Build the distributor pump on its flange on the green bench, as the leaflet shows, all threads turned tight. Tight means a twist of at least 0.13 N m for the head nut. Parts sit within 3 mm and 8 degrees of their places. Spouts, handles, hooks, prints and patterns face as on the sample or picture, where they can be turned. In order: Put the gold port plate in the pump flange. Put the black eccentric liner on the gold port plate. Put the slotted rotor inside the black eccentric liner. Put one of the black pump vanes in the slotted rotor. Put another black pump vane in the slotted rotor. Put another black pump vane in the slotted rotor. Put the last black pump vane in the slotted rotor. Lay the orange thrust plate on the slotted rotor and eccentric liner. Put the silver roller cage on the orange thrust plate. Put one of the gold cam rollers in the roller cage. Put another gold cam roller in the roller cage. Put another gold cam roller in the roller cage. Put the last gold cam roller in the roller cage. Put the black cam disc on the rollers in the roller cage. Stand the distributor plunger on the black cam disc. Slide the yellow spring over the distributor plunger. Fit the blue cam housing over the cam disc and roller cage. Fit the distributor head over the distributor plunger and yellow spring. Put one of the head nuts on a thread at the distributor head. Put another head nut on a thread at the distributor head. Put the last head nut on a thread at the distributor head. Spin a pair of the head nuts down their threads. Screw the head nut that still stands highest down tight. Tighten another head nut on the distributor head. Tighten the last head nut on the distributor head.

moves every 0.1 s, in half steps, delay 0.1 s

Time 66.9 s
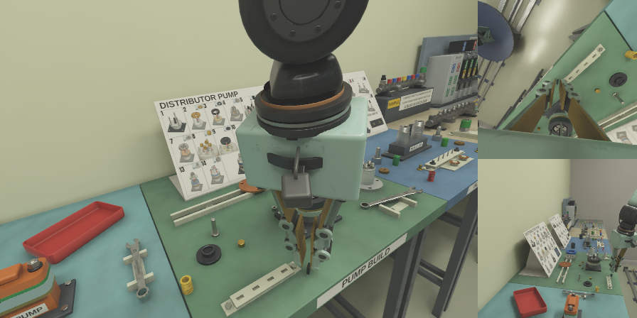C523 R522572320510597522410500543012e589404272

R498540501
R499530498500502500488
R500516500
hold
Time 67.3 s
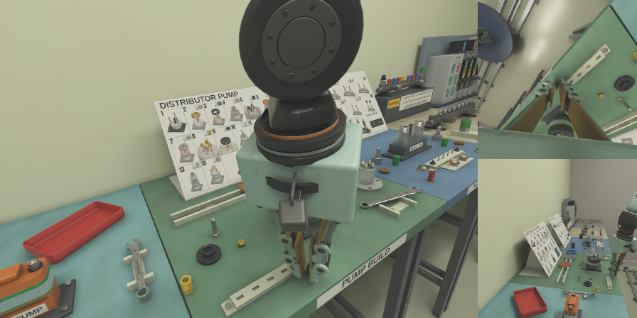C523 R522579321511597521410500544011e585407274

R500500500
hold
hold
hold
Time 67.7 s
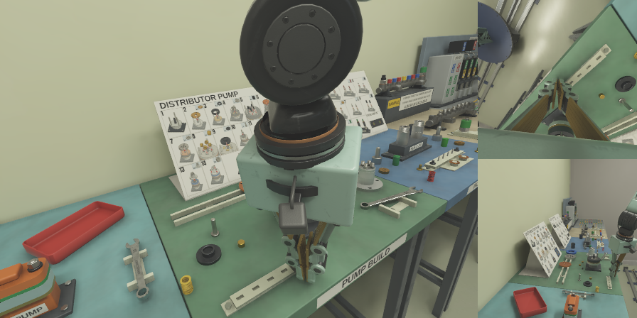C523 R522579321511597521410500544003e584408274

hold
R500478500
R501450502500498500500
R505416509500492500500
R508396519500486500500
